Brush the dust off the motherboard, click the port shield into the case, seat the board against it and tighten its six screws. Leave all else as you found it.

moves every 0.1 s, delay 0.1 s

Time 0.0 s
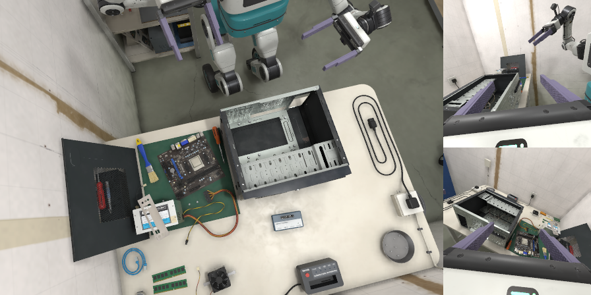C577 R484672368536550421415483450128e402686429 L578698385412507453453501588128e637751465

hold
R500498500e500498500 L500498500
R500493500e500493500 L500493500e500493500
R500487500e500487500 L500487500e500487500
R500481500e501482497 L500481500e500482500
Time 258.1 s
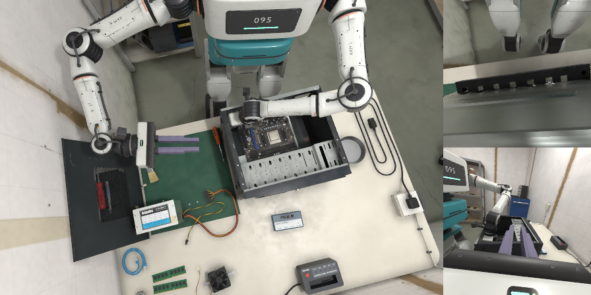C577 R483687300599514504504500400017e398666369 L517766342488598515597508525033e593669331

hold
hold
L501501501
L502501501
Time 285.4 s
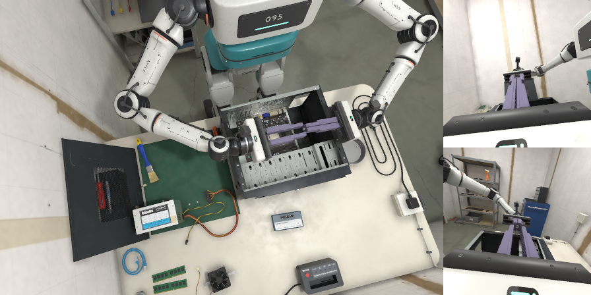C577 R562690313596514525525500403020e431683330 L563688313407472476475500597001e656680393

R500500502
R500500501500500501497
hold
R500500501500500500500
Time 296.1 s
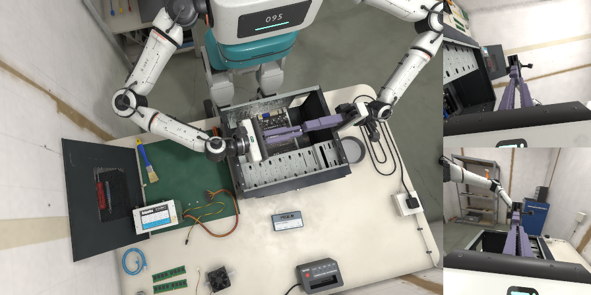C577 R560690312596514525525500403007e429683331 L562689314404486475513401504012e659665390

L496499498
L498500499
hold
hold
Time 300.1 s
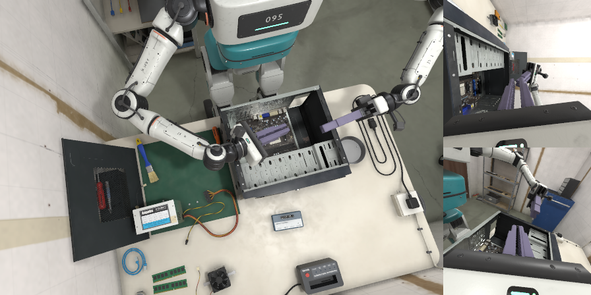C577 R551702318581537545553484417006e433678327 L581697315411524462484404477013e664651406

R490518509490487508500 L518511498511494487500e501491509
R490518509489488507500 L518511499511494487500e500492505
R490518509489488507500 L519511499512494486500e500492504
R490517508490487507500 L519511499512494486500e499491500
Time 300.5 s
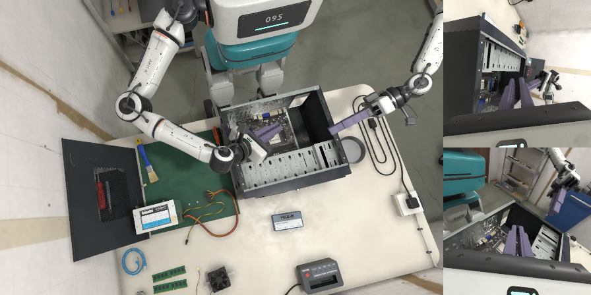C577 R546710322567553552570478432006e437675324 L589702314421547460468414460013e664648409

R490518507490487507500 L519510499511494486500e499492499
R490518507489487507500 L519511499511493486500e498493495
R489518508489488507500 L520511500511493486500e497490493
R489517507490488507500 L521510500511493486500e497490492
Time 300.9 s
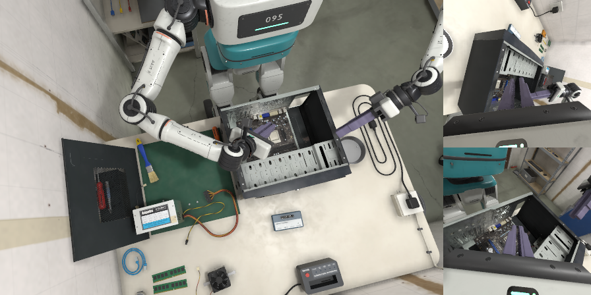C577 R542718325551567554584477451006e441672321 L598707314437569463457430443013e664644408

R489517507490487508500 L520510500512493486500
R490516506490487507500 L520510501512494486500e494488484
R490517506490488507500 L520509501511494486500e494491484
R489517506489488507500 L520509501511493487500
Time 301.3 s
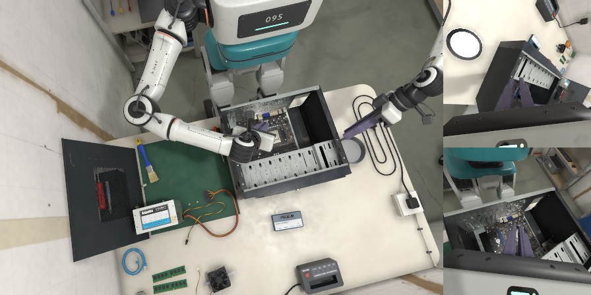C577 R537725328533580550594480471006e445670319 L607711314457586472451452428013e661639402

R489517506489487507500 L521508501511493487500
R489516506490487507500 L521508501511494486500e491492480
R490516505490488507500 L520508502511494486500e490494478
R490516505489488507500 L520509502511494486500
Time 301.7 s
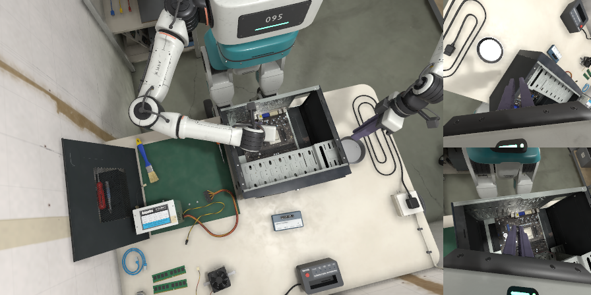C577 R532733330515590541599487493006e449668317 L616715315478596484451475416013e658636393

R490516505489487507500 L519510501510494487500
R490516504490487507500 L517514502509495488500e489499479
R490515504490488507500 L512526502507496491500e494511482
R490516505490489507500 L507537501504498495500
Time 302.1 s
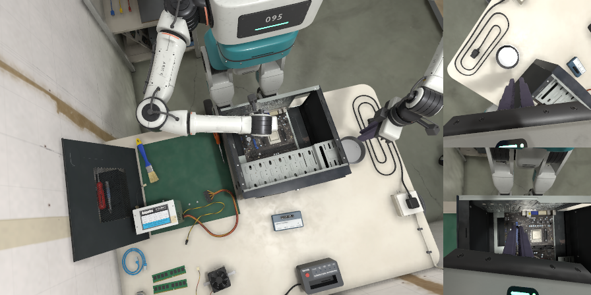C577 R528740332498596527599498513006e455667316 L624720315497600498456496410013e653636384

R489523508492491505500 L504547500501499498500
R489528511495494503500 L501552500
R492522509498497502500 L500553500e499531489
R496511504 L499553499
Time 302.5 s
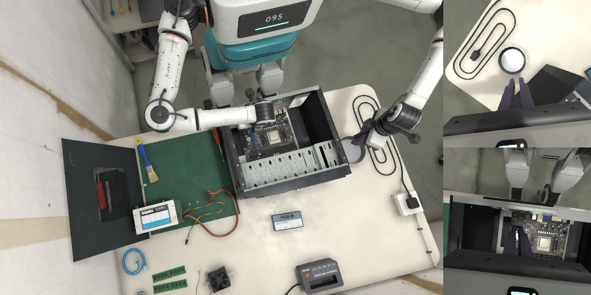C577 R523750336489598516597507525006e457671316 L625742316500600500457500410013e652646379

R499504501500500500500 L500554500
R500501500 L500550500
L500534500
L500516500
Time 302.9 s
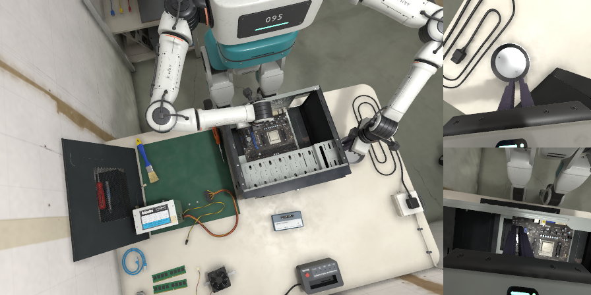C577 R523752337489598516597507525006e457671316 L625764316499600500457500410013e650657374

hold
hold
hold
L500500500
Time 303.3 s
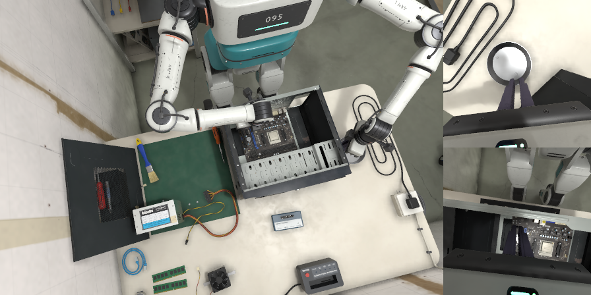C577 R523752337489598516597507525006e457671316 L625766316499600500457499410013e650658374

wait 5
R503490496 L500477500
R506480492 L500454500
R507476491 L501445500
R507477491 L500446500e504473510
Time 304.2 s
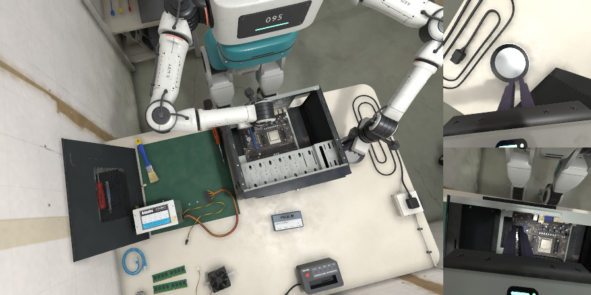C577 R524746334489598516597507525006e458668315 L625753316500600499457499410013e653650378

R507477491 L500446500
R507477491 L500446500
R507477492 L500447500
R507477491 L498449500
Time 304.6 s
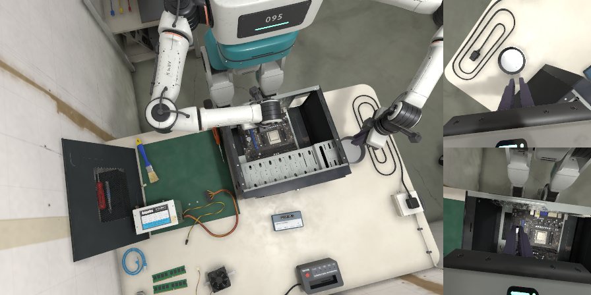C577 R528736330489598516597507525006e461663314 L625729316499600499457499410013e654640383

R506477491 L494457502498502504500
R507477491 L489467503495504508500
R508477491 L481480504490506512500
R509478491 L473490505487508517500
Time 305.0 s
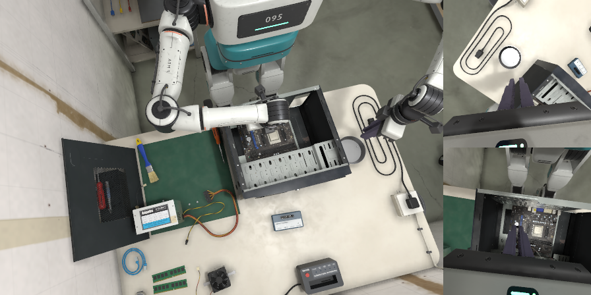C577 R531725326489598516597507525006e463658314 L621712316491599493454490412013e658638392

R509479491 L470494506485509519500
R512479490 L470495507484509520500
R513481490 L469496508484509520500
R514482491e515488500 L469495508484509521500
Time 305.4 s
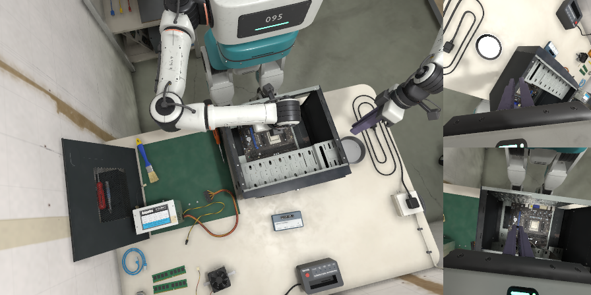C577 R535716322489598516597507525006e469653313 L608709319462589474450457425013e664647408

R516483491e516486501 L469494508484510521500
R517484490e518489501 L470493509484510520500e503515525
R518484490 L471493510484510520500
R518485490 L471492510484509520500
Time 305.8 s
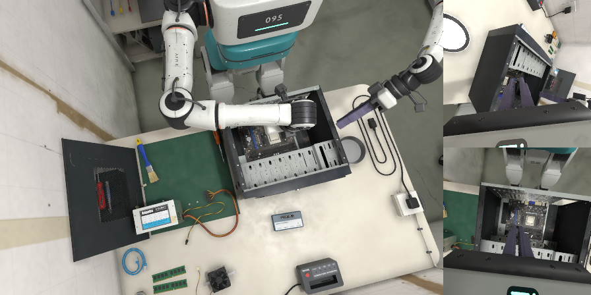C577 R542708318489598516597507525006e477648314 L595706323434565463458427446013e666654419

R518485491e519485504 L471493510484509520500
R518484490e520482505 L472492511484510520500
R518484490e519484506 L472492512484510520500
R518485490e521489506 L473491511484510520500
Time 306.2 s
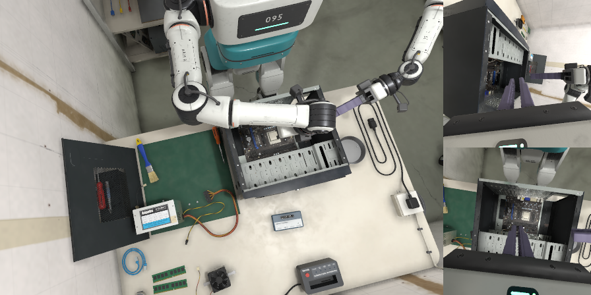C577 R551701314489598516597507525006e486642316 L582703328414533462477407471013e666660420

R518485490 L473491512484509520500
R517485491e521489508 L473490512484509520500
R512490494e514488507 L470490508486507517500
R506495497e507492504 L466491503489505513500
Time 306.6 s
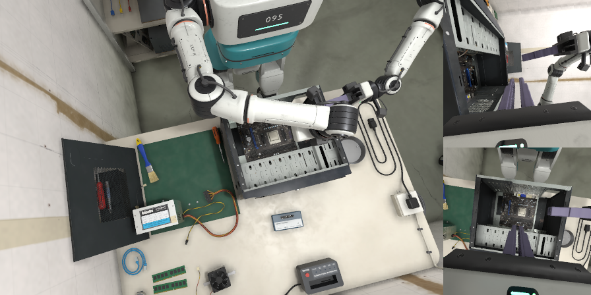C577 R558695310489598517597507525006e494637319 L570699333404498471504400495013e664669412

Re500495502 L458492497493503507500
L452493491
L449492488
L451493488500500500500
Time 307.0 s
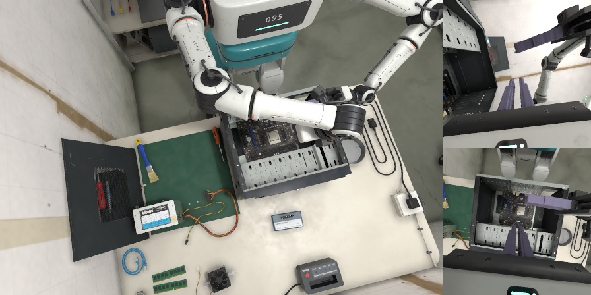C577 R559694310489598516597507525006e495636320 L551696330404486475513401504013e659678399

L467496492
L485498496
L496499499
hold
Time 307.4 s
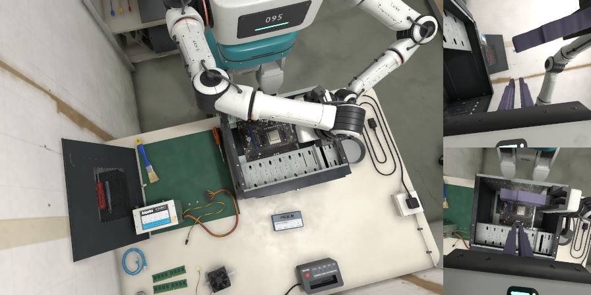C577 R559694310489598516597507525006e495636320 L539694327404486475514401504013e656681393

hold
hold
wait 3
R499500500497520503500
R498500501495541507500
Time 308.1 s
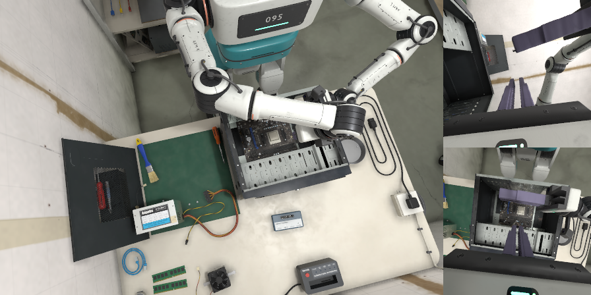C577 R559694310489598516598508521006e494636320 L539694327404486475513401504013e656681393

R498499502495548508500
R498499502495549508500
R497499501495549508500
R498499501495548508500
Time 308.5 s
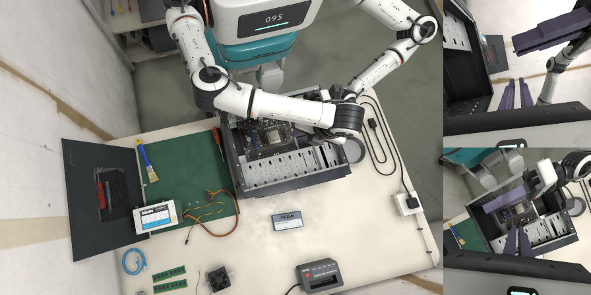C577 R558694310489598516585518450006e493633320 L539694327404486475513401504013e656681393

R498500501494548508500
R498500501494546507500e497489503
R498499501496532504500 Le500497498
R499499501499515502500
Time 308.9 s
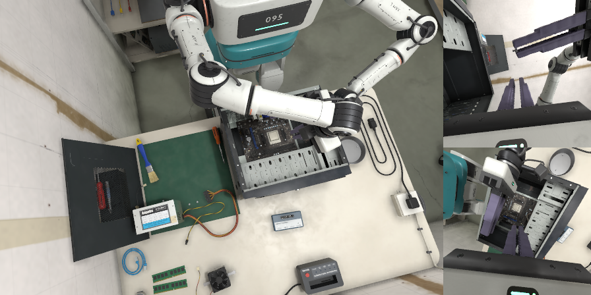C577 R557694311489598516531518407006e492629321 L539694327404486475513401504013e656681393

R500500500500505501500
hold
hold
hold
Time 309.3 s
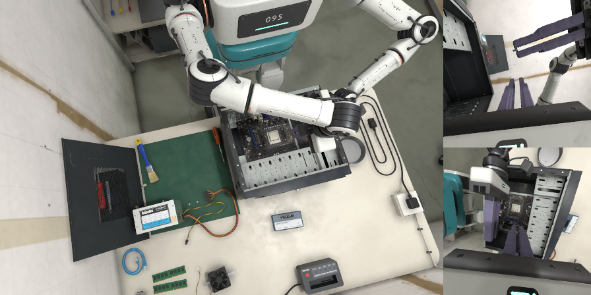C577 R557694311489598516524518405006e492629321 L539694327404486475513401504013e656680393

hold
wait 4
R501501499502480497500 L521503505
R502501499504460494500 L543506510
R503500500505454492500 L552507513
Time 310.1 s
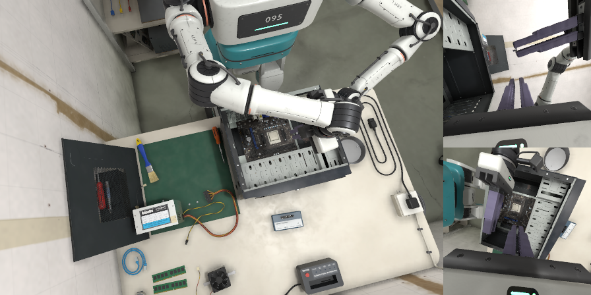C577 R557694310489598516551519416006e493631321 L548695329404486475513401504013e659678399

R502500499506453492500 L550507513
R501501498506453493500 L547508509502500498500
R502501499505453493500 L543509505505498495500
R503500499505453492500 L536510499509496490500
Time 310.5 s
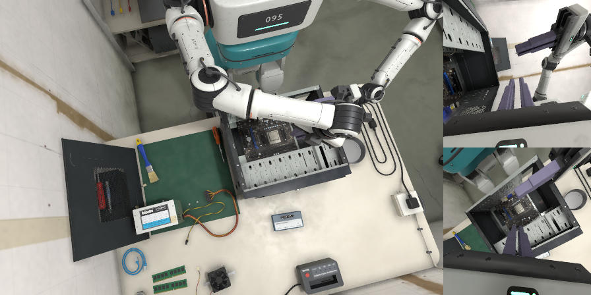C577 R558694310489598516595515473006e494635320 L569699334404491473509400500013e664671412

R500502500505455493500e501505499 L528511493512494485500
R490510504504467495500 L525511488514492482500
R479519510502481497500 L525511487516491480500
R471525515501492498500 L525511488516491480500
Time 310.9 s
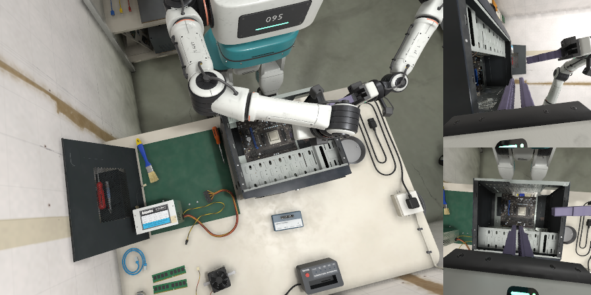C577 R554699312489598516597508523006e489638317 L581704330410522464485403479013e666662420

R467528518 L525512488516491481500
R466530519 L526512488516490481500
R466531519e480508496 L527511489516490481500e500485493
R469533519e470512498 L527511490516491480500
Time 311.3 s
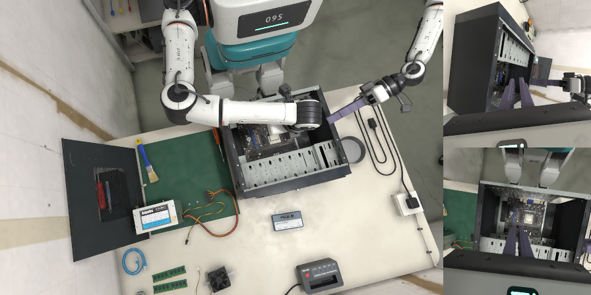C577 R538713321488598516597507525006e472643314 L594709324429559462462422451013e666656421

R474536518500500500500 L528511490516491480500
R479540517 L529511490516490480500
R484542517 L530510490516490480500
R486543517 L529510492516491480500
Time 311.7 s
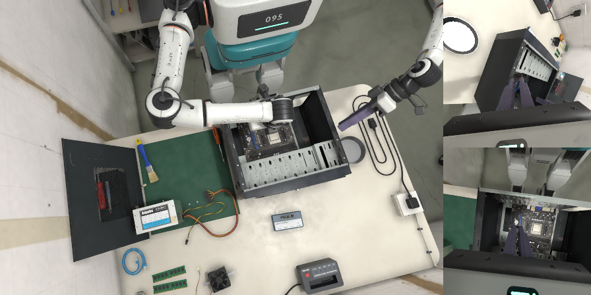C577 R530729328489598516597507525006e463651314 L605713320452582469452446431013e665650411

R486544517 L528509492516491481500e490478464
R487544517 L529508492516490481500e487477463
R488541517 L529508493515490480500e484479462
R491528511 L526511494514492481500
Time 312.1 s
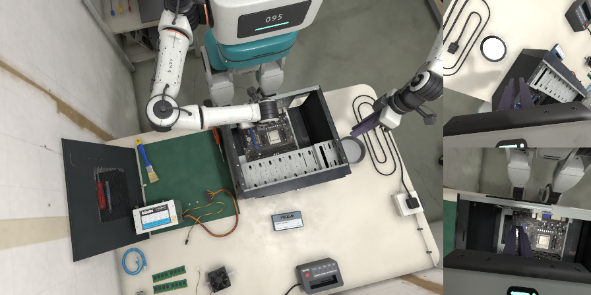C577 R524748335488598516597508525006e460661314 L618717317481597486452479415013e660641395

R496513505 L522515495512493484500
R499504502 L516527497509495489500
L509538499505497494500
L504547500502499497500
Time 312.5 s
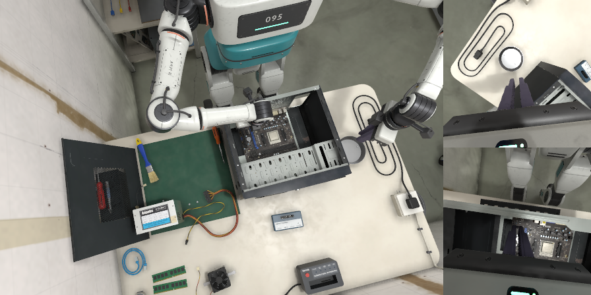C577 R523752337488598516597507525007e460663314 L625728316499600500457499410013e654641383

L501550500
L500552500
L500553500e495522488
L500552499e493522487
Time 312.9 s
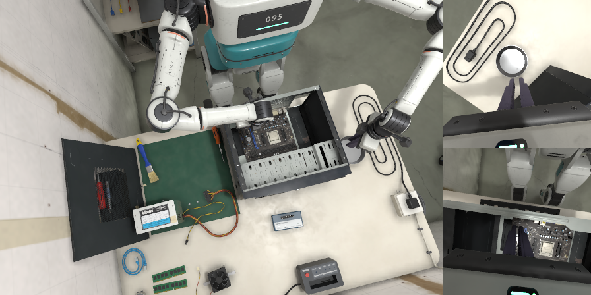C577 R523752337488598516597507525007e460663314 L625751316500600501457501410013e652650377

L499548500e494522490
L500533500e495516493
L500515500
L499504500
